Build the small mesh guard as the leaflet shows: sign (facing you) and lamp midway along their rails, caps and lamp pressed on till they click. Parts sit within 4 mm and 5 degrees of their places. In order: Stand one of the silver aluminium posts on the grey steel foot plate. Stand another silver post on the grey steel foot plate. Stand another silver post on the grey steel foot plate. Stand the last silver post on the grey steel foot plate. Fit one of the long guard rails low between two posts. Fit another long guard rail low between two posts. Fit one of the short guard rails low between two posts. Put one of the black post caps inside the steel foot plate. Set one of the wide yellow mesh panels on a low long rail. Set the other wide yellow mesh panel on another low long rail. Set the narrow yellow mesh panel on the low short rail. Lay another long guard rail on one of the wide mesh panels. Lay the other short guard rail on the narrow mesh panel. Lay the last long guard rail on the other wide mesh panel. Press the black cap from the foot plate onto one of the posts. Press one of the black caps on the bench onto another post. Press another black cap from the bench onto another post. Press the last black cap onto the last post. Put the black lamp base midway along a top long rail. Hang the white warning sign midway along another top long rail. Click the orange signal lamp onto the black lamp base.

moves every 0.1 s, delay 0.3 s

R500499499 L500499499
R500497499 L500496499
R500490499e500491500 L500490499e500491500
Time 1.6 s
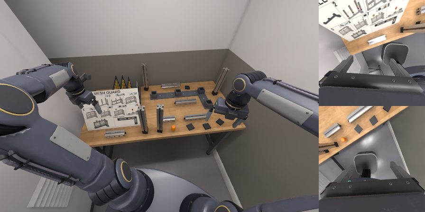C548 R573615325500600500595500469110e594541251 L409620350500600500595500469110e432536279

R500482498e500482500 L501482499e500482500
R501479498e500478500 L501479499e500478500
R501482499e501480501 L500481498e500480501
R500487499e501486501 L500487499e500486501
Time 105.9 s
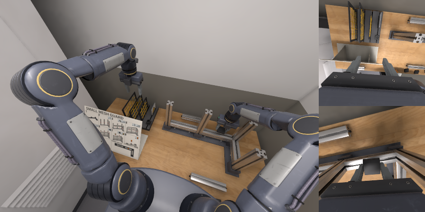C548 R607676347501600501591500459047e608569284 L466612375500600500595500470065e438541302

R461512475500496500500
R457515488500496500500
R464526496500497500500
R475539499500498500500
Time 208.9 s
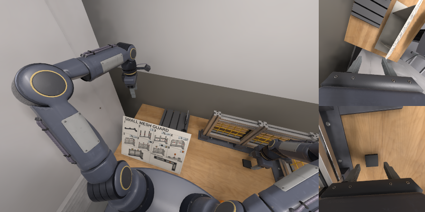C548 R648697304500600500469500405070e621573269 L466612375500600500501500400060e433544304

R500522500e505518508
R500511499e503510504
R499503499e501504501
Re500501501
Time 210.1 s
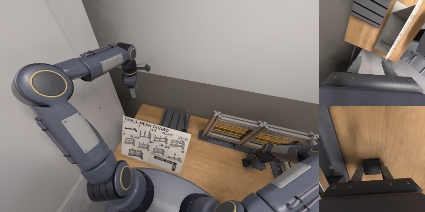C548 R648709304500600500469500405047e625582273 L466612375500600500501500400060e433544304

hold
hold
hold
hold
hold
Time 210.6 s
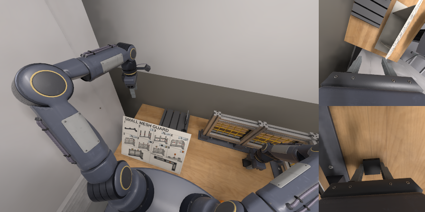C548 R648709304500600500469500405047e625582273 L466612375500600500501500400060e433544304

R499481499
R499462499
R499450499
R499447500
R499445500e485467480
R499444499
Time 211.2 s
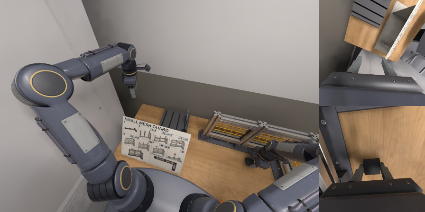C548 R648698304500600500469500405047e622576271 L466612375500600500501500400060e433544304

R500445499
R500444500
R499444500
R499444501
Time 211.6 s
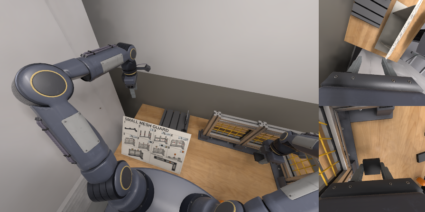C548 R648674304500600500469500405047e615561262 L466612375500600500501500400060e433544304

R499445504
R499445508
R498452517
R498458528
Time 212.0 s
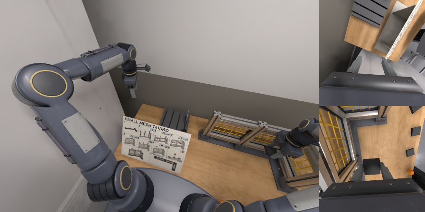C548 R648650304500600500469500405047e607550254 L466612375500600500501500400060e433544304

R497469541
R496482549
R496491551e509520535
R496497546
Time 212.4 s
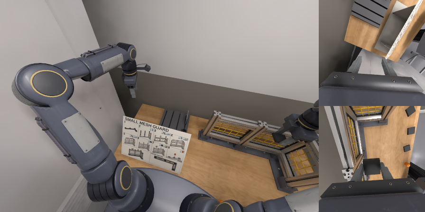C548 R648630314500600500469500405047e602547254 L466612375500600500501500400060e433544304

R498510529
R499521510
R500516500
hold
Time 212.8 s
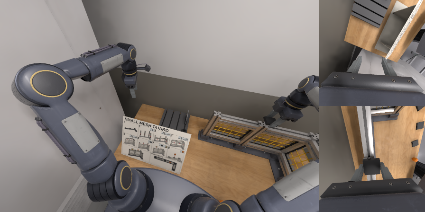C548 R646627335500600499469499405047e605554268 L466612375500600500501500400060e433544304

hold
hold
hold
hold
hold
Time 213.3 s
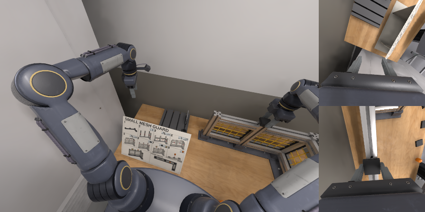C548 R646632336500600500469500405047e606557271 L466612375500600500501500400060e433544304

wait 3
R499500498
hold
R500499499
hold
R499500499
R499502498
R500504498
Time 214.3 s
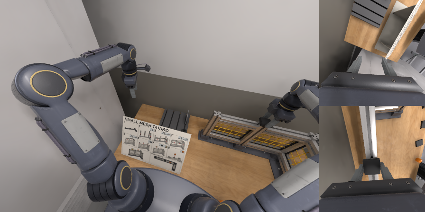C548 R646632336500600500469500405047e606556270 L466612375500600500501500400060e433544304

R500506498
R499508498501500500500
R499508499
R499506499
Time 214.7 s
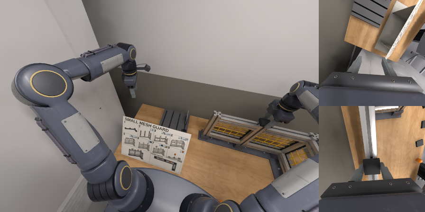C548 R646634336500600500469500405047e607557270 L466612375500600500501500400060e433544304

R500504499
hold
hold
R500505499
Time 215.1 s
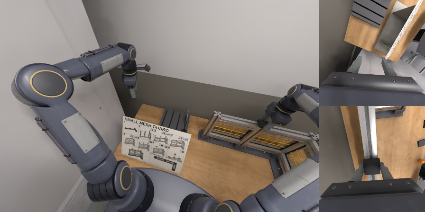C548 R646637336500600501469501405047e607557270 L466612375500600500501500400060e433544304

R500508499
R500511498
R500514498
hold
hold
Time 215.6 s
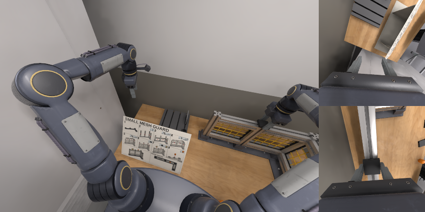C548 R647637336500600501469501405047e608557271 L466612375500600500501500400060e434544304

R500509498
R500504498
R500500498
R500496498
R500495498
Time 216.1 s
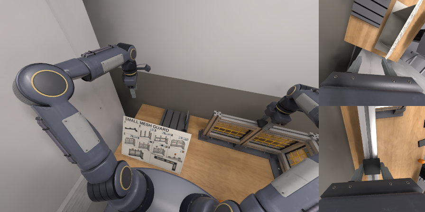C548 R647637336500600501469501405047e608557271 L466613375500600500501500400060e434544305

hold
hold
hold
hold
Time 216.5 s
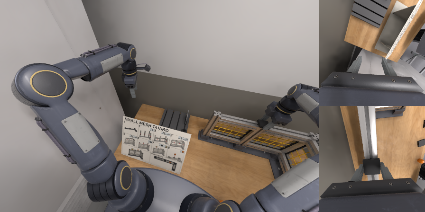C548 R646637336499600501469500405047e607557270 L466612375500600500501500400060e433544304

R500500499
R500502499500501500523
hold
hold
hold
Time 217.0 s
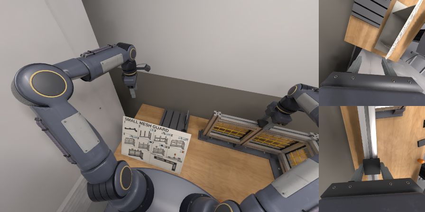C548 R646637336499600501469500405047e607557270 L466612375500600500501500400060e433544304

R499500499
hold
hold
hold
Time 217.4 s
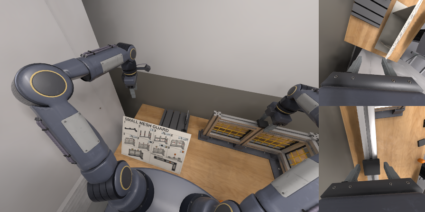C548 R646637336499600501468500405070e607557271 L466612375500600500501500400060e433544304

R499483498
R499467495
R500464483500504500500
R500475468500508500500
R501496458500510500500
R501515454500511500500
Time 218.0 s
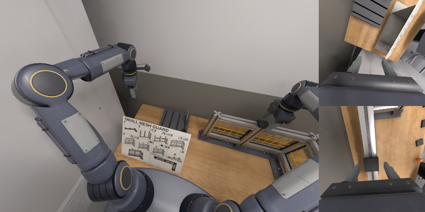C548 R646631335499600501468501405070e606555269 L466612375500600500501500400060e433544304

R500524453500511500500
R501526453499511500500
R501527453499511500500
R501527454500511500500
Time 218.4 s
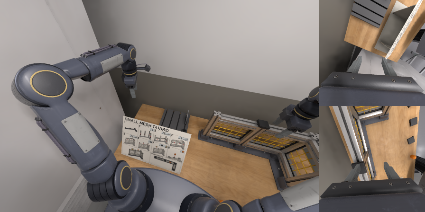C548 R647628319500600501455501411070e602547257 L466612375500600500501500400060e433544304

R503527454500512500500
R505526456500511500500
R508527455500511500500
R510527456500511500500e507504491
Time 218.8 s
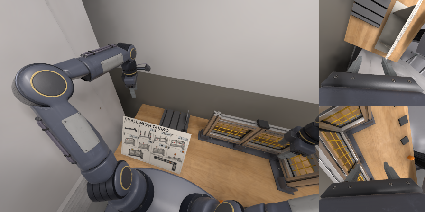C548 R647640298500600500441500420070e600544248 L466612375500600500501500400060e433544304

R512527457500511500500
R515527457500512500500
R518527459500511500500
R521527460500511500500
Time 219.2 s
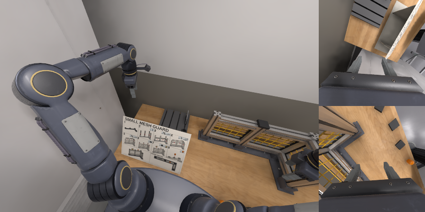C548 R650652279500600501428500431070e601544243 L466612375500600500501500400060e433544304

R523526461500511500500
R524526462499511500500
R525527462499511499500
R525527462500511499500
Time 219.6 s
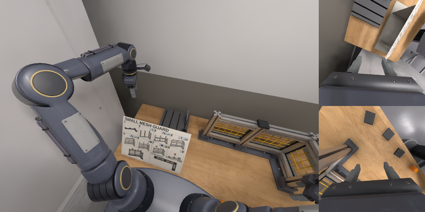C548 R658665261500600501417500445070e608549242 L466612375500600500501500400060e433544304

R525526462500511500500
R525526463500511500500
R524529465500511499500
R521531468500510499500e521532485
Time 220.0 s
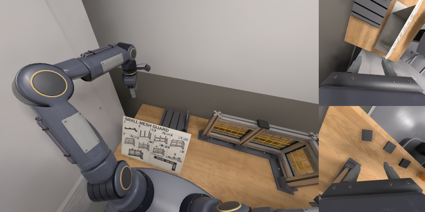C548 R669677245500600500409500460070e619559240 L466612375500600500501500400060e433544304

R513529480
R506526490500502499500
R501514498500501499500
hold
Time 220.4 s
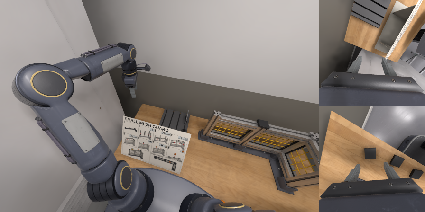C548 R680690230499600500403499475070e628572235 L466612375500600500501500400060e433544304

hold
hold
R499499500
hold
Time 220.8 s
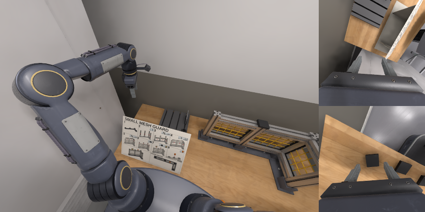C548 R681697227500600500403500477070e632578234 L466612375500600500501500400060e433544305

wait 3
R498513499
R497526499500499500500
R497529500
R499522500
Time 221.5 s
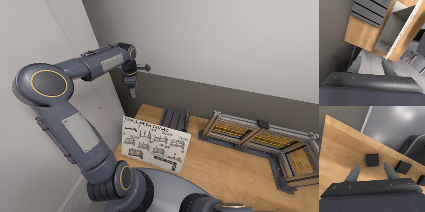C548 R681697228500600500403500477070e632578234 L466612375500600500501500400060e433544305

R499512500
hold
hold
R499498499500500500460
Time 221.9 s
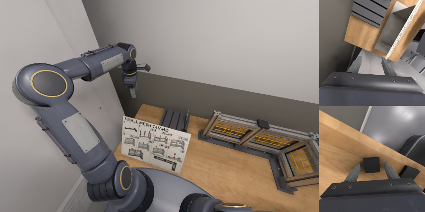C548 R681708228500600500403500476070e635586234 L466612375500600500501500400060e433544305

R499499499500500500460
R499499500500500500460
R499499500
R499499499500500500460
R499499499500500500490
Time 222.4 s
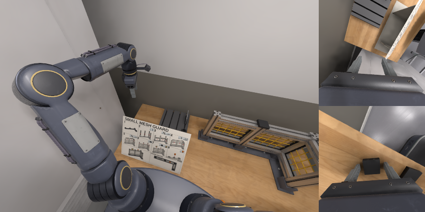C548 R681709227500600500403500476070e635587234 L466612375500600500501500400060e433544305

R499499500500500500490
R499499500500500500490
hold
hold
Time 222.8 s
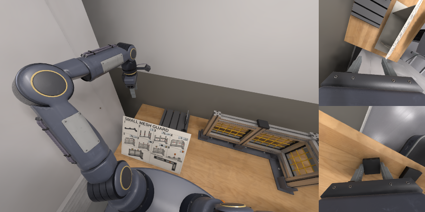C548 R681709228500600500403500476047e635587234 L466612375500600500501500400060e433544305

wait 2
R499482499
R499463499
R500451500
R499447500
R499447499
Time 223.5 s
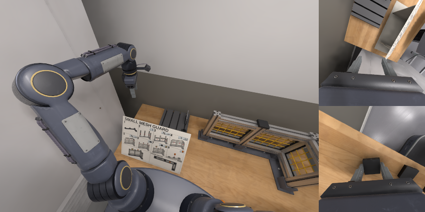C548 R681704228500600500403500476047e634585234 L466612375500600500501500400060e433544305

R499445499
R499446499500500500500
R499446501e478473496
R499446502500501500500
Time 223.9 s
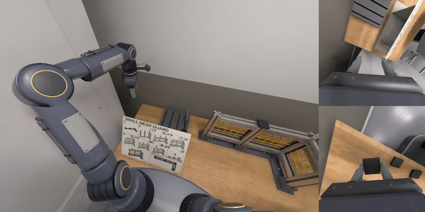C548 R681681227500600500403500476047e627569235 L466612375500600500501500400060e433544304

R500447504500502500500
R502447510500504500500
R503450517500506500500
R504457527500509501500
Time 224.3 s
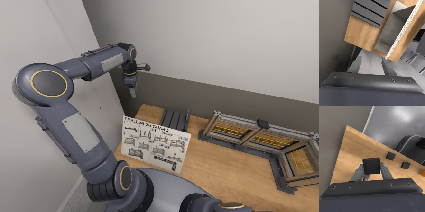C548 R681658228500600500403500477047e617557234 L466612375500600500501500400060e433544305

R505466537500512501500
R507475544500515500500
R508480547500516500500
R508482550501517500500
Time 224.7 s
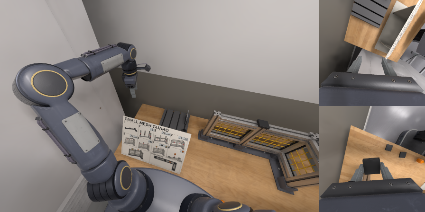C548 R683638238500600500401500488047e610550236 L466612375500600500501500400060e433544305

R508483550501517499500
R507487549500517499500
R507494545500515500500
R504508528500510500500
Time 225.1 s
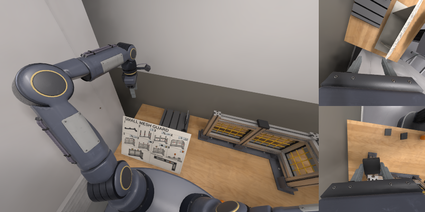C548 R687629259500600500401500513047e611552243 L466612375500600500501500400060e433544304

R501519510
R500515500
hold
hold
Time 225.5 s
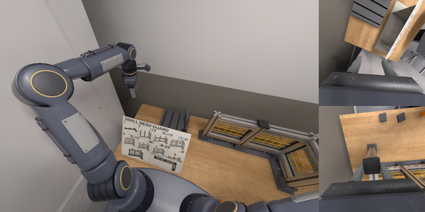C548 R689630275500600499405500531047e615557252 L466612375500600500501500400060e433544304

hold
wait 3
R497502499
R496505499
R497506499
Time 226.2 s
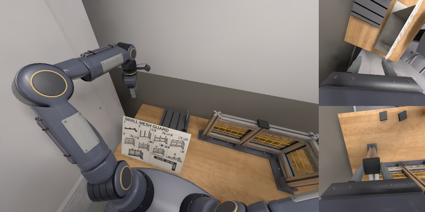C548 R689632275500600500405500531047e616558253 L466612375500600500501500400060e433544304

R498506499
R499507499
R499507499
R499504499
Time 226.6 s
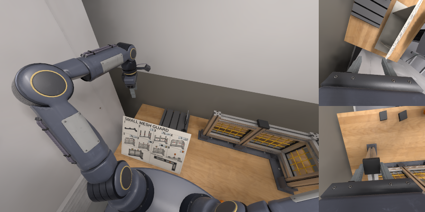C548 R689635275500600500405500531047e616557253 L466612375500600500501500400060e433544304

hold
hold
R499505499
R499508499
R499511499e504504498
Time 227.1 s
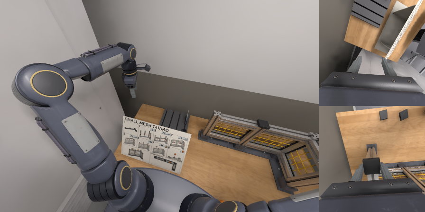C548 R689637275500600500405500531047e616558253 L466612375500600500501500400060e433544304

R499514499500501501500
hold
hold
R499509499
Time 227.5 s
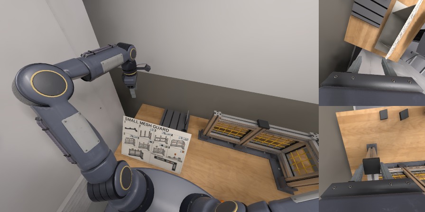C548 R689637275501600500405501531047e617558253 L466612375500600500501500400060e434544304

R499505499
R499500499
R499496499
R498495499500500500500
hold
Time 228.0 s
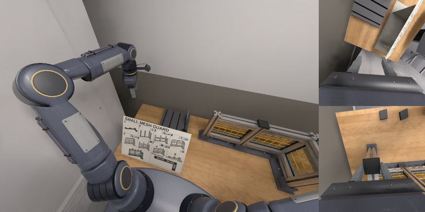C548 R689637275500600500405500531047e617558252 L466612375500600500501500400060e434544305

hold
hold
R499497499
hold
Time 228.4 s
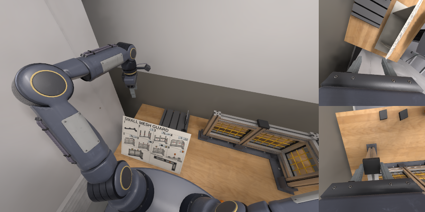C548 R688637275500600500405500531047e616558252 L466612375500600500501500400060e433544304

hold
R499500499
R499502499500500500523
R498501499
R498500499
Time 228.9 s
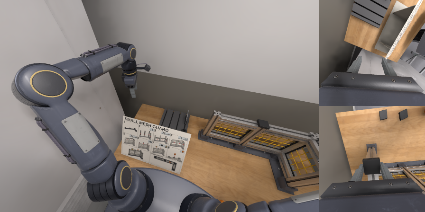C548 R689637275500600500405500531047e616558252 L466612375500600500501500400060e433544304

hold
hold
hold
hold
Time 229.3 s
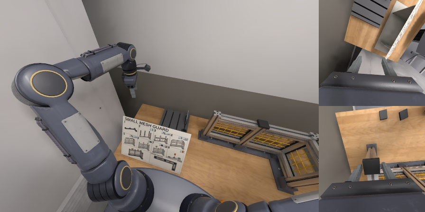C548 R689637275500600500405500531065e616558252 L466612375500600500501500400060e433544304

hold
R498483498
R494469494
R483477481500499500500
R472494468500497500500
R466505461500497500500
